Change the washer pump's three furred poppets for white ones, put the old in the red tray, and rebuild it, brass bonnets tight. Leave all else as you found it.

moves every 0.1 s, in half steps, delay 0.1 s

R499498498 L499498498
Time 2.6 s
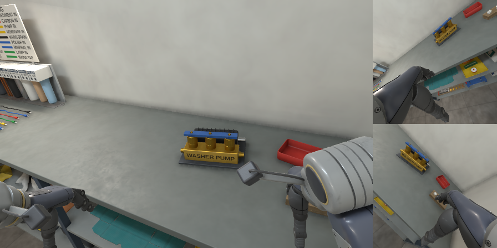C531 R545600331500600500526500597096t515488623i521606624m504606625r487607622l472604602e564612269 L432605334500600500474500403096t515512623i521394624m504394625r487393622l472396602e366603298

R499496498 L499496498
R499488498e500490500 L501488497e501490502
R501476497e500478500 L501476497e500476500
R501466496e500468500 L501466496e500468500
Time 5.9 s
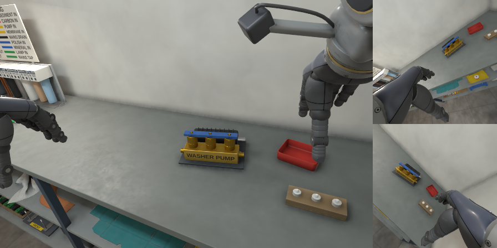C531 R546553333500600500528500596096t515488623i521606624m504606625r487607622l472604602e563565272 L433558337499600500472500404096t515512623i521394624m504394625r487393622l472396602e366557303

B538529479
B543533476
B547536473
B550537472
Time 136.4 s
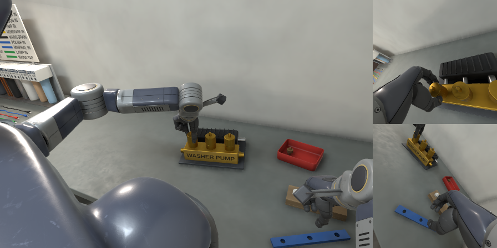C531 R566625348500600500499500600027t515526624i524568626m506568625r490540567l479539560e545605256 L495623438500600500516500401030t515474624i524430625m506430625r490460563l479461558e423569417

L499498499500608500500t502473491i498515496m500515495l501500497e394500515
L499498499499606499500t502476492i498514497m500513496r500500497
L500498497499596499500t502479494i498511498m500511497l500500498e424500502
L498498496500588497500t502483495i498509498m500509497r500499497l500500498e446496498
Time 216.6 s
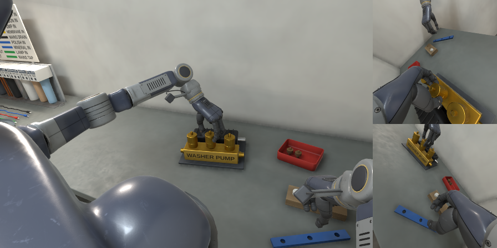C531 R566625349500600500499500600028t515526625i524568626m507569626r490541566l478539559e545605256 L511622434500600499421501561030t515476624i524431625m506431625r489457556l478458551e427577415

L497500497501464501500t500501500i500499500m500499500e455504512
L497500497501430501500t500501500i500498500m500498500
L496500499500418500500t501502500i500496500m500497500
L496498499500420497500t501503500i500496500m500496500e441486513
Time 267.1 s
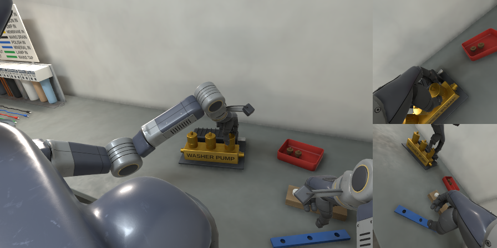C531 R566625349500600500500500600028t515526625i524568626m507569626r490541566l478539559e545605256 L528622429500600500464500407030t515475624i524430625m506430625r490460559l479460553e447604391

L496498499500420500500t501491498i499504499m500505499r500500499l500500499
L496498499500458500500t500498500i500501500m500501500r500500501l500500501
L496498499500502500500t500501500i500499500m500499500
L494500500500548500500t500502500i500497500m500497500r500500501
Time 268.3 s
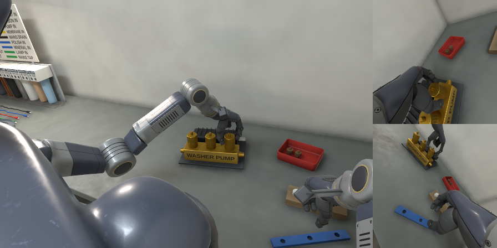C531 R566625349500600500500500600028t515526625i524568626m507569626r490541566l478539559e545605256 L528623429499600500409499459043t515483624i524425625m507424625r491460562l478460556e439607396

L497496500500602497500t500495500m500505500
L499496499498568496500t500496500i500505500m500501500r500500501
Lt500498500i500501500m500502499
L496498499500472500500t501483496i499507498m499508497r500500498l500500498
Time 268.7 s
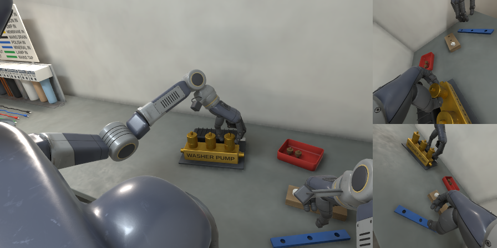C531 R566625349500600500500500600028t515526625i524568626m507569626r490541566l478539559e545605256 L528622429500600500404500527034t515478624i524429625m507429626r490460566l479461560e442596400

L496498499501428501500t503471491i498513497m499514495r500500497
L496498499500404500500t504470490i498514496m499514495r500500497l501500497
L497498500500398500500t504472491i498515496m500515495r500500497e488536483
L499498499500396500500t503476493i498514497m500514496r500500497l501499497
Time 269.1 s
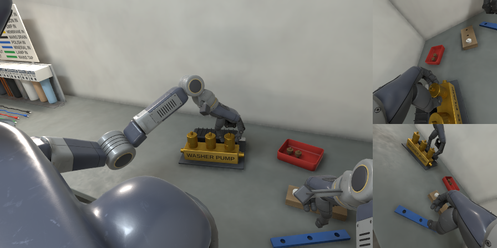C531 R566625349500600500499500600028t515526625i524568626m507569626r490541566l478539559e545605256 L528622429500600500401500483030t514475624i524430625m506430625r490460564l479461558e438604398

L497498500500394500500t503478493i499513497m500512496r500500497
L496498499500392500500t502481495i499510498m500510497r500500497l500500498
L496498499500390500500t502484496i499509498m500509498r500499497l500500498
L497498500500394500500t501488497i499507498m500507498l500500498
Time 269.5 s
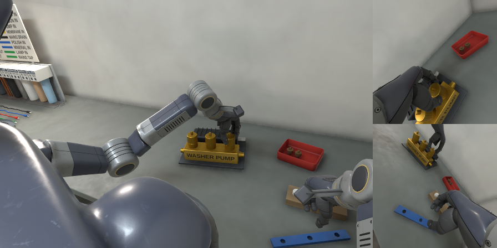C531 R566625349500600500500500600028t515526625i524568626m507569626r490541566l478539559e545605256 L528622429500600500444500417030t515475624i524430625m506430625r490460560l479460554e443606393

L496498499500400500500r500499498l500499498
L496498499500416500500t501492499i499504499m500504499l500500499
L496498499500452500500t500498500i500501500m500501500r500500501l500500501
L494498497500496500500t500501500i500499500m500499500
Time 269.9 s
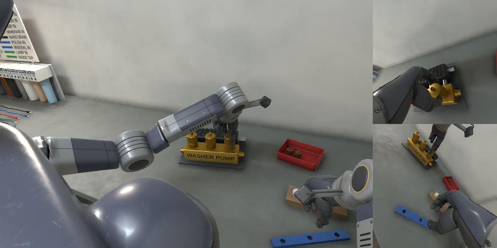C531 R566625349500600500500500600028t515526625i524568626m507569626r490541566l478539559e545605256 L528622429500600500515500401032t515477624i524430625m507430625r490459557l478460552e458594385

L496500499500544500500t500502500i500497500m500498500e467532523
L496500499499578499500t500503500i500497500m500497500
L496498499499590499500t500505500i500495500m500495500r500501501
L497498500500590500500i500497500r500500502l500500502
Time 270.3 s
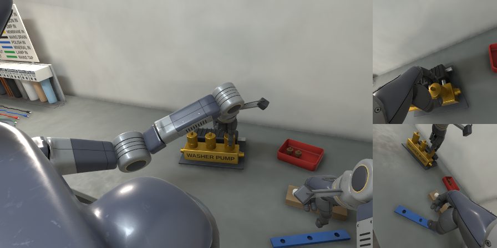C531 R566625349500600500499500600028t515526625i524568626m507569626r490541566l478539559e545605256 L528622429500600500489500401037t515479624i524427625m507427626r490459559l478460553e452600389

L499498499500590500500t500502500i499498500r500500502l500500503
L499498499500590500500i499500500r500500502l500500503
L497498500500590500500r500500502
L494498500500590500500r500500502l500500502
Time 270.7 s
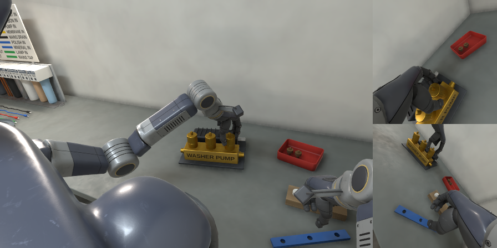C531 R566625349500600500500500600028t515526625i524568626m507569626r490541566l478539559e545605256 L528622429499600500428499431044t514483624i524424625m507424626r490459561l478460556e441607394

L496498502499590499500r500500502
L497500500499590499500t501495500i500505500m500506500r500500504l501501502
L497498500501590499500l501501502
L497498497501580499500t500495500i500505500m500506500
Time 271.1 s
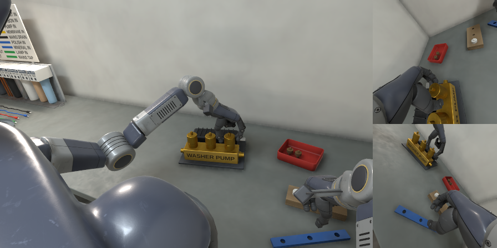C531 R566625349500600500500500600028t515526625i524568626m507569626r490541566l478539559e545605256 L528622429499600500400499493041t515481624i524425625m507425626r490460564l478460558e439603399

L497498497499546499500t500496500i500504500m500501500
Lt500492498i500504499m499505498r500500499l500500499
L496498499t501479494i499509497m499510496r500500497l500500497
Lt502472491i498513497m499514495l501500497
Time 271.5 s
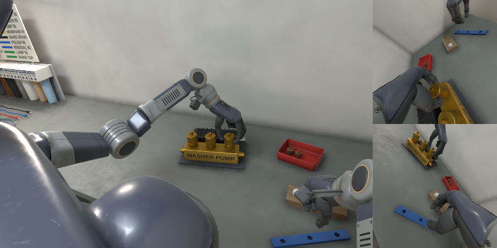C531 R566625349500600500499500600028t515526625i524568626m507569626r490541566l478539559e545605256 L528622429500600500405500530033t516477625i524430625m506429626r490460566l479461560e443595401

L497498500501486499500t501476492i499511497m500512495r500500497
L497498500500448500500t500480495i499510498m500511497r500500497l501499498
L497498500500412500500t500482495i499509498m500510497l500500498e470552491
L497498500500398500500t501486497i499507499m500508498r500500497l500500498
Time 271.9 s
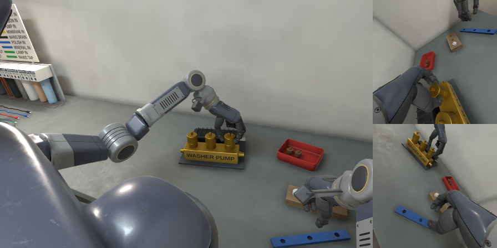C531 R566625349500600500499500600028t515526625i524568626m507569626r490541566l478539559e545605256 L528622429500600500401500512030t515476624i524431625m506430625r490460562l479460556e440599400

L497498500500396500500m500509497l500500498
L497498500500394500500t501485496i499508498r500500497l500499498
L494498500500392500500i499507498l500499498
L494498500500390500500t501487497i499506498m499508497r499499498l500499498
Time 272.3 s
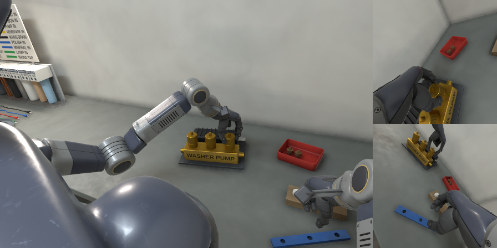C531 R566625349500600500500500600028t515526625i524568626m507569626r490541566l478539559e545605256 L528622429500600500421500438031t515476624i524431625m507430625r491460559l479460553e439606396

L494498500500392500500t501489498m499508498
L494498500499398501500t501486496i498508498m500509497l500499499
L494498500499404501500m500509497r500499499
L493498499501432501500t500493499i499503500m500504499
